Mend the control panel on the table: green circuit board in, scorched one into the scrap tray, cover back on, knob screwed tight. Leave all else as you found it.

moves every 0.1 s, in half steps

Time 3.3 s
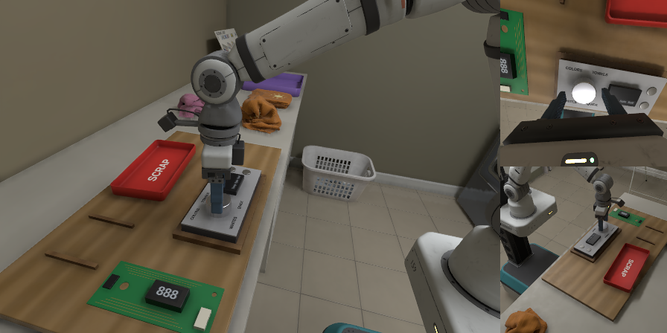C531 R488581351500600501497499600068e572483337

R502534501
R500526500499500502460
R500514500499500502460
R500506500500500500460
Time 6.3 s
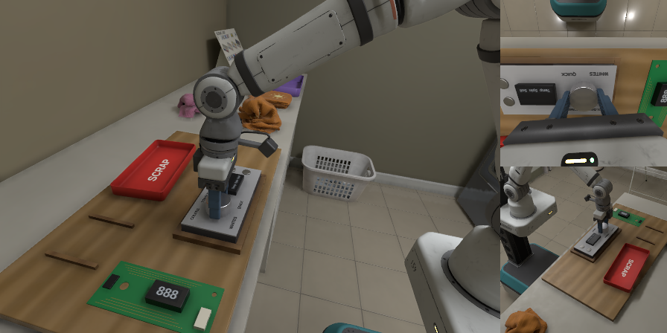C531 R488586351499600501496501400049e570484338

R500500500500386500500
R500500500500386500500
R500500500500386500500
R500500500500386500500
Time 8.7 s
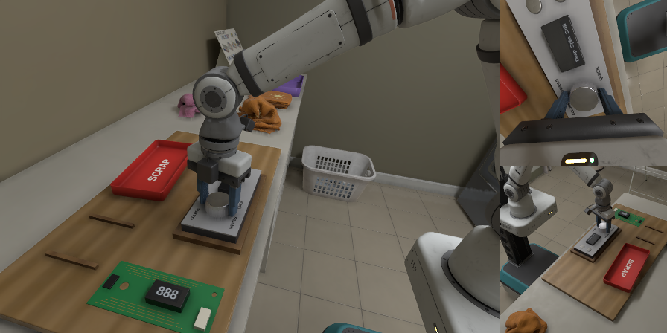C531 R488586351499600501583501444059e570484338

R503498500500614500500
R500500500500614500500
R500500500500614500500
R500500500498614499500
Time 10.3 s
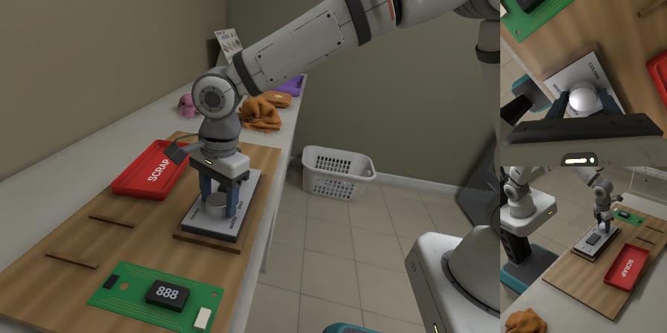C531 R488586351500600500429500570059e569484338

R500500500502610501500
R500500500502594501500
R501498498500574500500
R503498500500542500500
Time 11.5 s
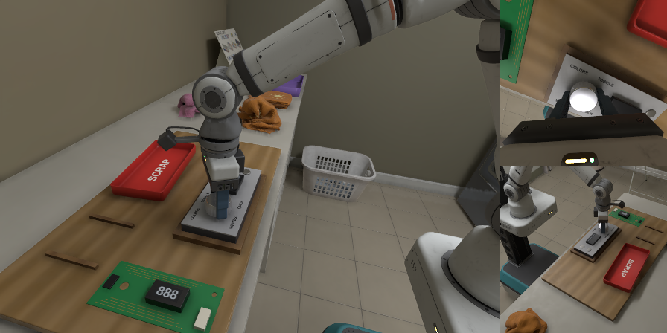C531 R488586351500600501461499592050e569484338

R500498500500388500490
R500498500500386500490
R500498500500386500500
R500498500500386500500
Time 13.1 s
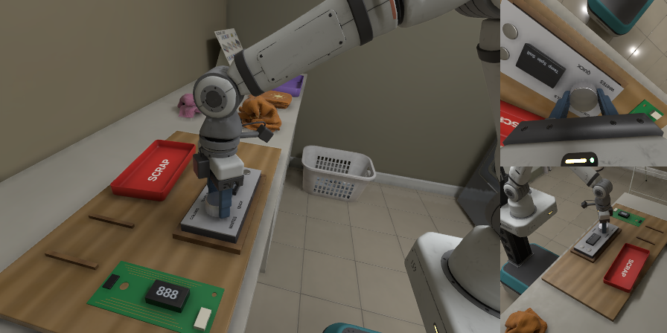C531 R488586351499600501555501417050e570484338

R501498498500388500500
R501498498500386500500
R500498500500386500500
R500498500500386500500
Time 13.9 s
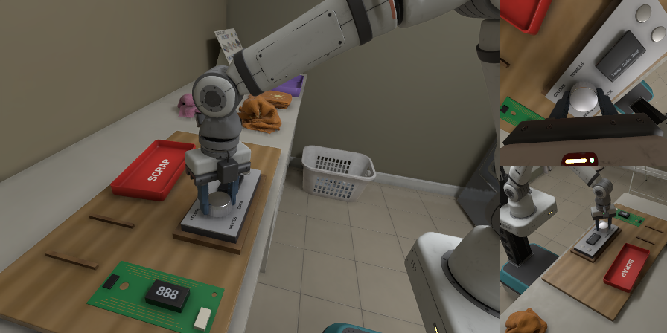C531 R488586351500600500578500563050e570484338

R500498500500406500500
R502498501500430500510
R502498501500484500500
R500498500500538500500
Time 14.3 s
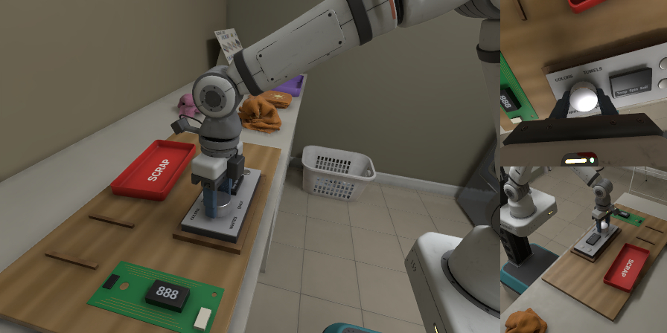C531 R488586351500600500542500591051e570484338

R500500500500578500500
R501500498500600500500
R500500500500608500500
R500500500500608500500
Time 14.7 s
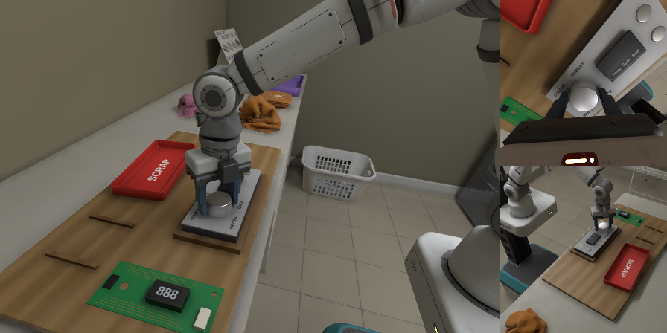C531 R488586351499600500589500546060e570484338

R500500500501608498500
R502500501501608498500
R500500500500608500500
R500500500500608500500
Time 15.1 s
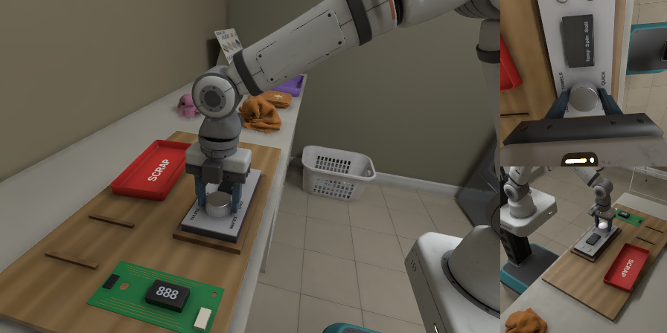C531 R488586351500600501595500469060e569484338

R500498500500608500500
R500498500500610500500
R501500498500610500500
R500500500500608500500
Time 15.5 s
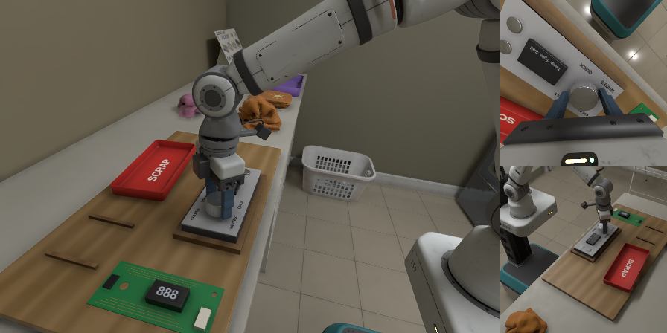C531 R488586351500600500544500410060e570484338

R500500500500608500500
R502500501500608500500
R500500500500608500500
R500498500500606500500
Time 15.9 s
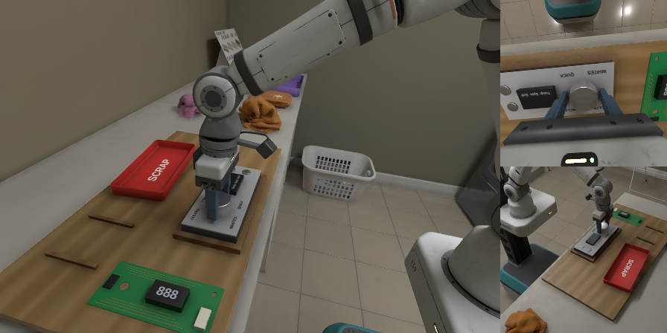C531 R488586351499600500467500406060e570484338

R500498500500592500500
R501500498500566500460
R500500500500514500460
R500500500500460500460
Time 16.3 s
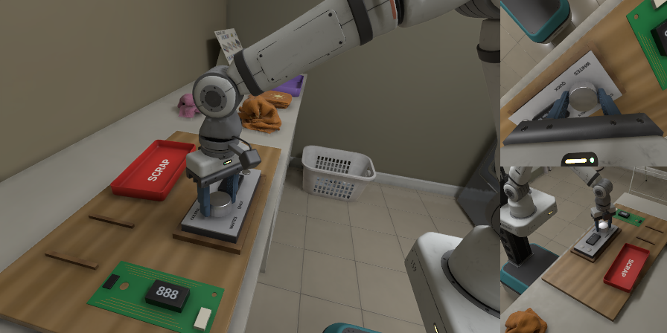C531 R488586351499600501428500431055e570484338

R500498500500420500460
R500498500500400500490
R500498500500394500490
R500498500500392500490
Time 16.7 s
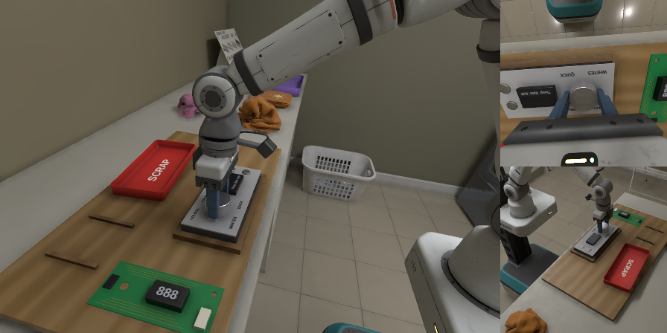C531 R488586351500600501488501401050e570484338

R500498500500392500500
R500498500500392500500
R500498500500392500500
R500498500500390500500
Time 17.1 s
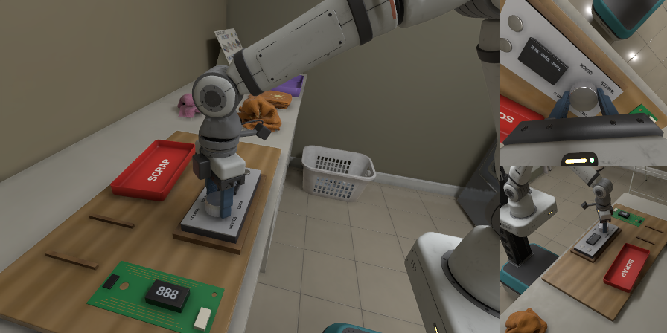C531 R488586351500600501563501422050e570484338

R502498501500390500500
R502498501500392500500
R500498500500392500500
R500498500500392500500
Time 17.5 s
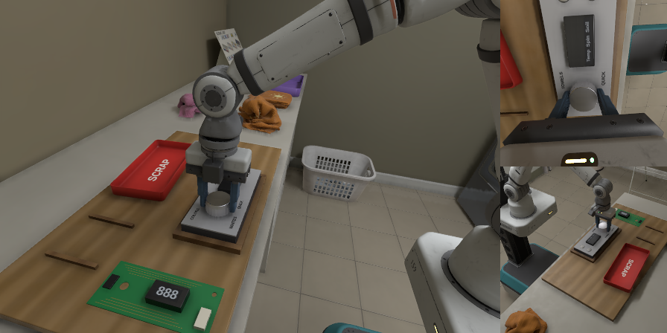C531 R488586351499600501600501490050e570484338

R500498500500392500500
R501498498500392500500
R501498498500390500500
R500498500500394500500
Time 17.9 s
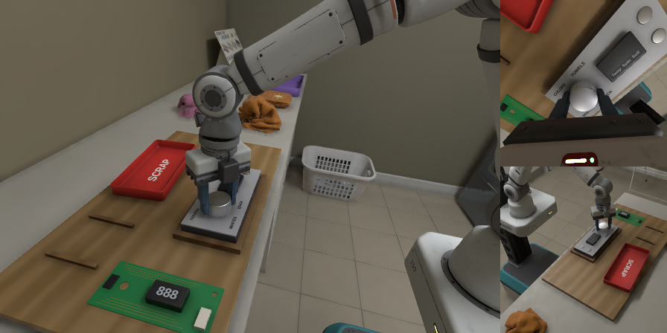C531 R488586351499600501576500564050e570484338

R500498500500410500500
R502498501500430500500
R502498501500458500500
hold
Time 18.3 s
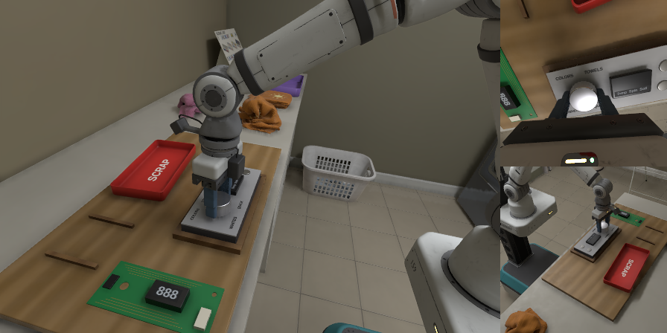C531 R488586351499600501534500594050e570484338

hold
hold
hold
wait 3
R500496500500528500510
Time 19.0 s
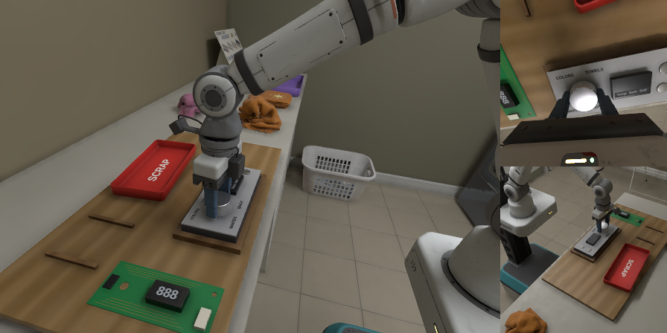C531 R488586351499600501535500594050e570484338

R500496500500558500509
R500498500500586500500
R502498501500604500500
R500500500500612500500
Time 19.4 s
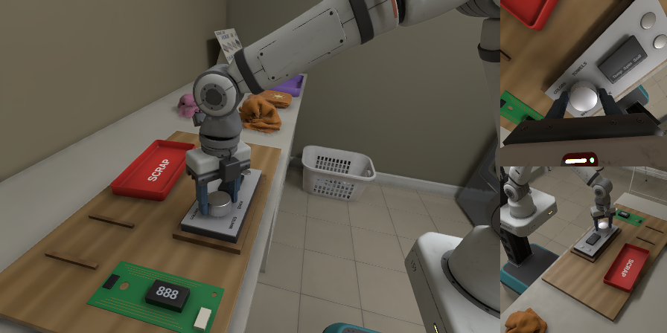C531 R488585351499600500585500552059e570484338

R500500500500614500500
R501500498501614498500
R501500498501612498500
R500500500500612500500
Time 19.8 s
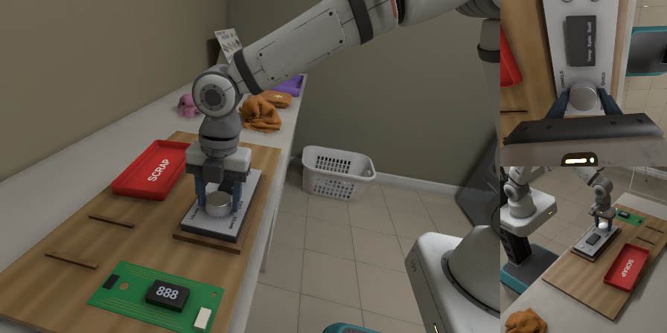C531 R488585351500600501598500482059e570484338

R500500500500614500500
R502498501500614500500
R500500500500614500500
R500500500500614500500
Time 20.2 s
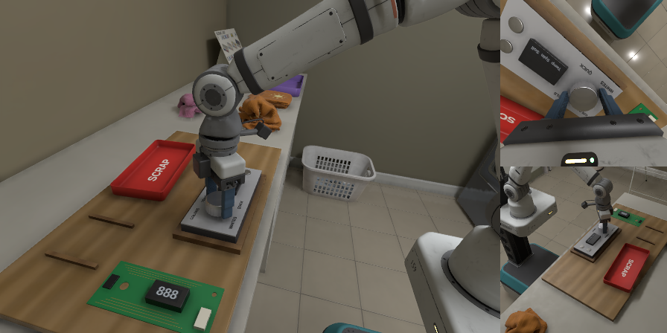C531 R488585351500600501544501410059e570484338

R500500500500614500500
R500498500500612500500
R500498500500612500500
R500500500500614500500
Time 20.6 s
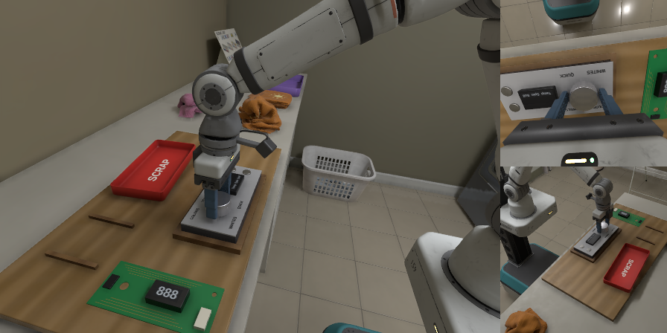C531 R488585351500600500464500407059e570484338

R500500500500614500500
R500500500500614500500
R500500500500614500500
R500500500500614500500
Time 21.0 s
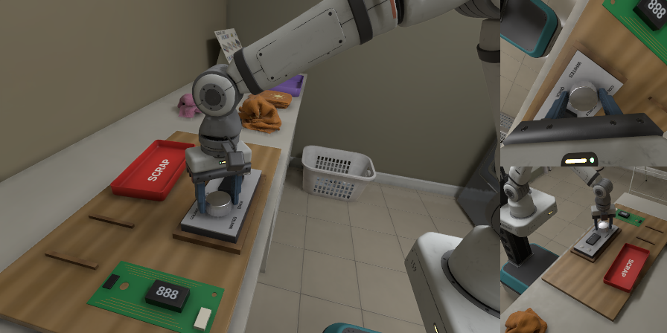C531 R488585351500600500406500465059e570484338

R500500500500614500500
R500498500500612500500
R500498500500612500500
R502500501500614500500
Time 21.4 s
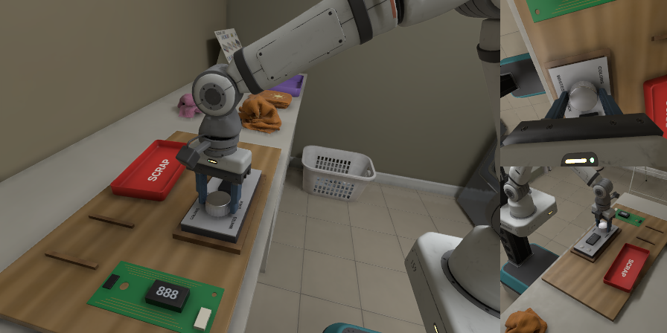C531 R488585351500600500411500545059e570484338

R502500501500614500500
R500500500500614500500
R501498498501610498500
R501500498501594498500
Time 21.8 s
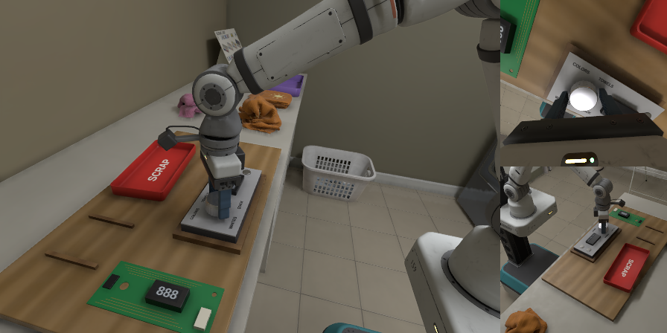C531 R488585351500600500471500596059e570484338

R500500500502570501460
R500500500502514501460
R500498500500458500460
R500498500500418500460
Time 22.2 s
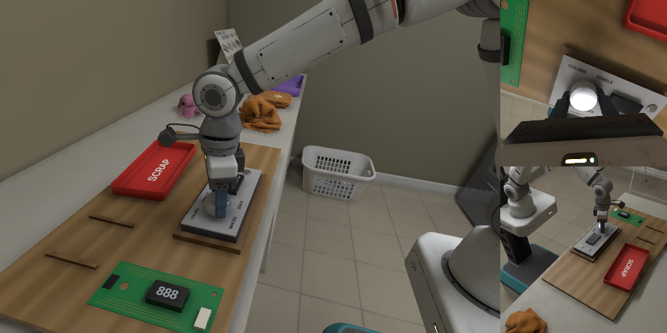C531 R488585351500600501469499595050e570484338

R500498500500398500490
R500498500498388499490
R500498500498386499490
R500500500500386500500
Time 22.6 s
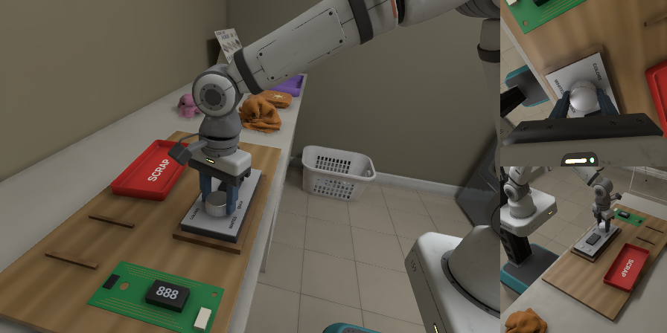C531 R488585351500600501410499543050e570484338

R500500500500386500500
R500500500498386499500
R500498500498386499500
R500500500500388500500
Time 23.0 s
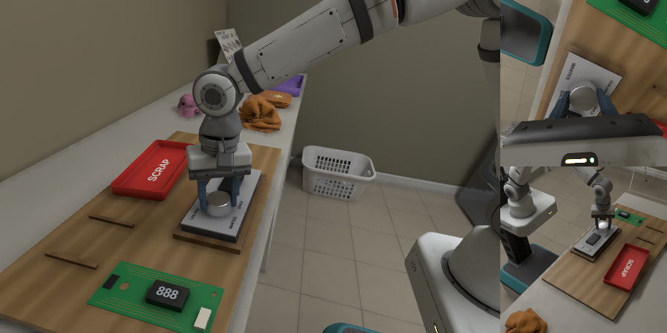C531 R488585351499600501407500462050e570484338

R501500498500388500500
R503498500500386500500
R500498500501386498500
R500498500501386498500
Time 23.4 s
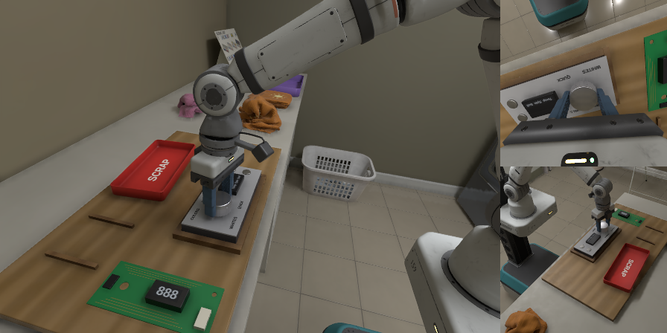C531 R488585351499600500465500406050e570484338

R500500500500386500500
R502500501500386500500
R502498501501386498500
R500498500500386500500
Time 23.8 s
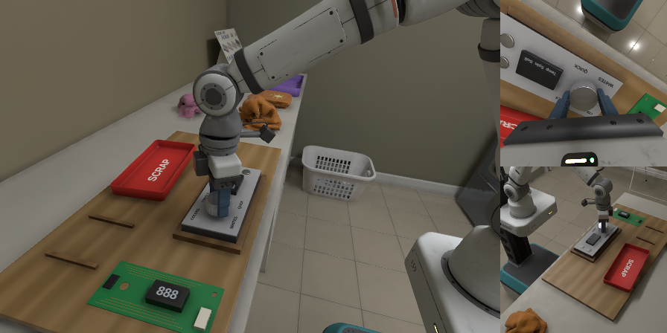C531 R488585351500600500546500411050e570484338

R500498500500386500500
R500500500500388500500
R500498500500388500500
R500498500500386500500
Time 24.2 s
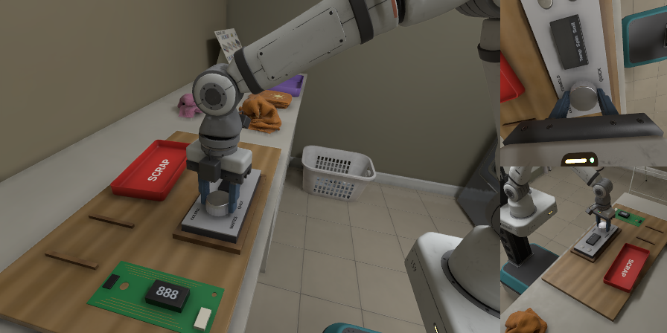C531 R488585351500600500597500474050e570484338

R500498500500386500500
R500496500500386500500
R500496500500386500500
R500496500500386500500
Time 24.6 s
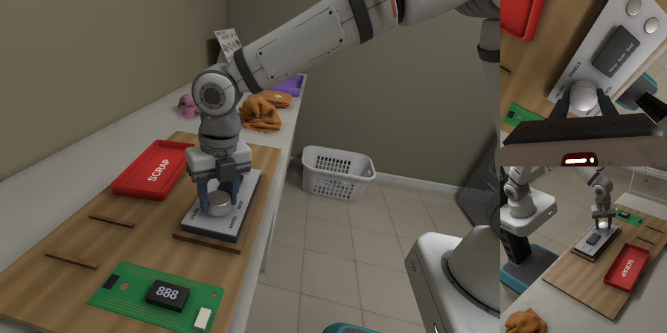C531 R488585351500600500584500554050e570484338

R502496501500390500500
R502494501500406500500
R502494501500426500500
R500496500502458501500
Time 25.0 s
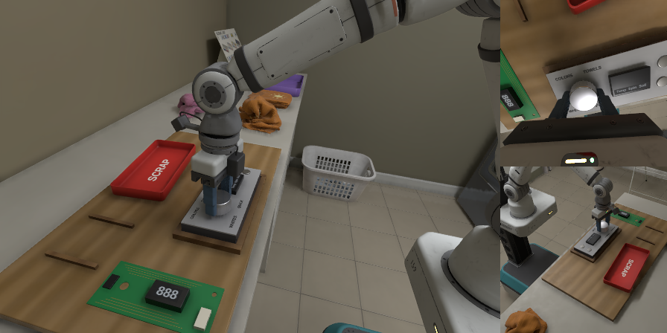C531 R488584351500600500536500593050e570484338

R500498500502484501500
hold
hold
R500498500500528500510
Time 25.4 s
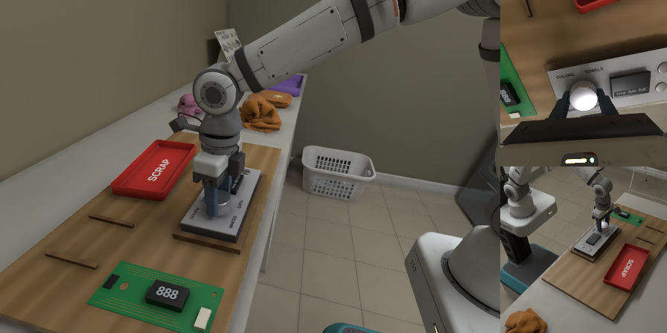C531 R488585351499600500535500594050e570484338

R500500500500558500509
R500500500501586498500
R500502500501602498500
R502502501500610500500
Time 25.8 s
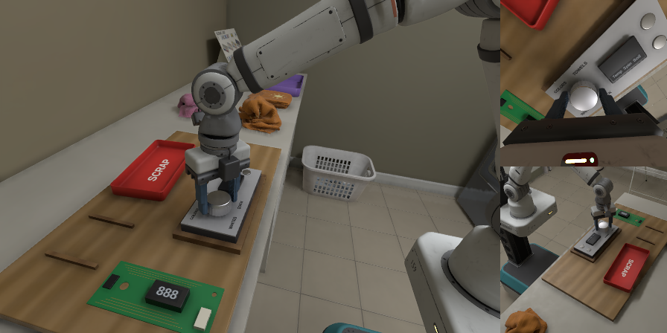C531 R488585351500600500585500553059e570484338

R502502501502612501500
R500500500502614501500
R498500499500612500500
R500500500500612500500
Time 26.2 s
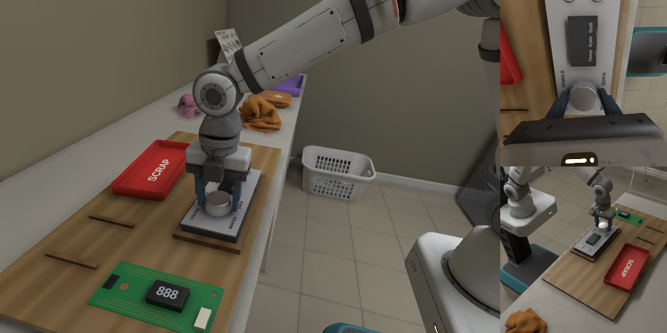C531 R488585351499600501597501474059e570484338

R502500501500612500500
R501498498500612500500
R500498500500612500500
R500500500500612500500
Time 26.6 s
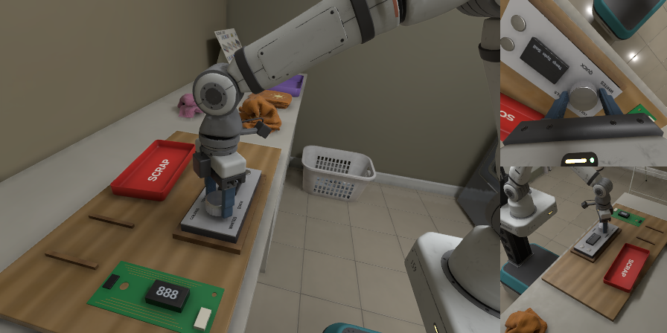C531 R488585351499600501546501411059e570484338

R500500500500610500500
R500500500500594500500
R500500500500568500460
R500500500500514500460
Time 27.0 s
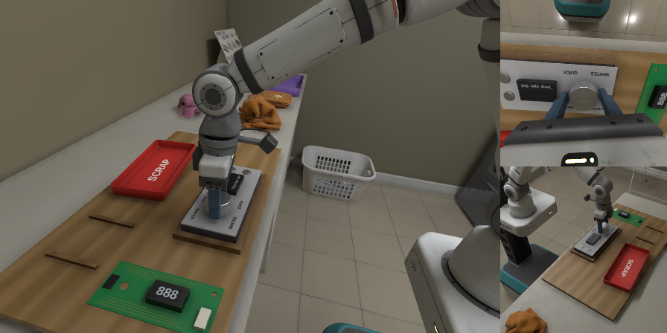C531 R488585351500600501489501401059e570484338

R500498500500460500460
R500498500498420499460
R500498500498398499490
R500500500500388500490
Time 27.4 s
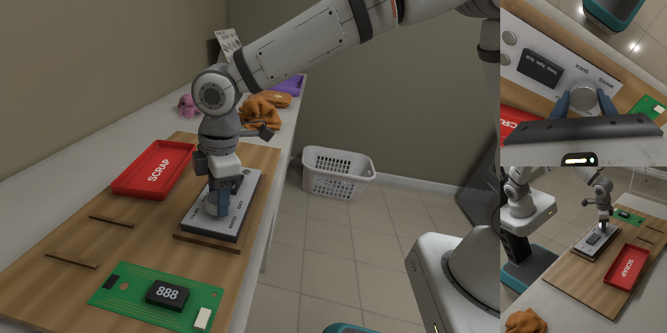C531 R488585351500600501548501412050e570484338

R503500500500388500490
R502498501498388499500
R500498500498388499500
R500498500500388500500
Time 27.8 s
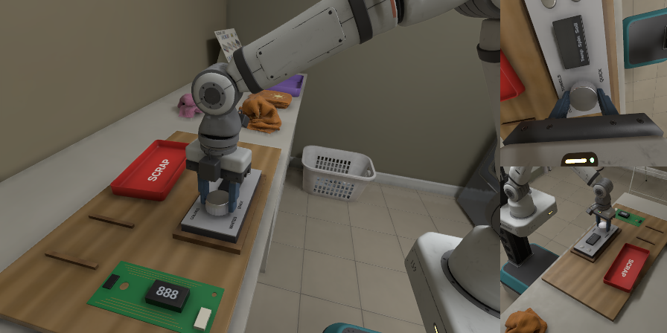C531 R488585351500600500597500476050e570484338

R500498500500388500500
R500498500500386500500
R500498500499388502500
R500496500499388502500
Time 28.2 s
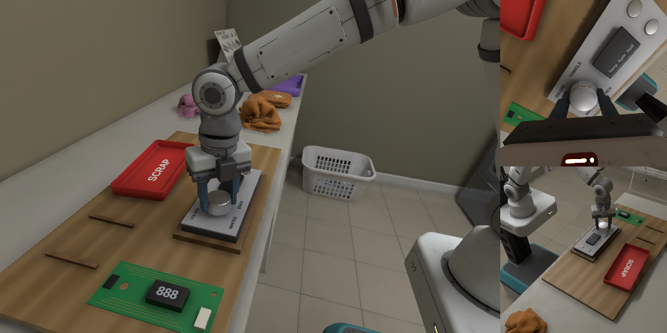C531 R488585351500600500584500555050e570484338

R500496500500390500500
R500496500500406500500
R501498498500428500500
R502498501500458500500
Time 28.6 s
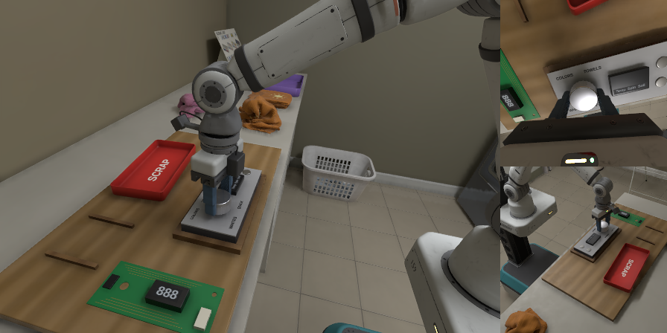C531 R488584351500600501536499593050e570484338

R500498500
R500498500
hold
hold
R500488500
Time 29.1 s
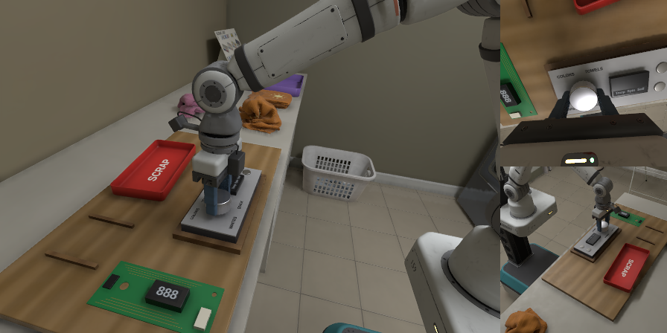C531 R488584351500600501534499594050e570484338

R497476500
R487470501500506500500
R473474500500516500500
R457484501500544500500
